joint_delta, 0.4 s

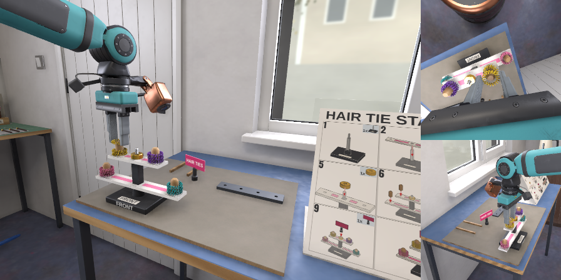R joints 14 -9 112 0 77 0, 548 -118 925, 0 0 -100, 23 97 0, 37. Camera 124 -531 1059, 91 35 -23, 36 -93 3

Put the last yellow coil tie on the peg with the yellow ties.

R500501512500487500496
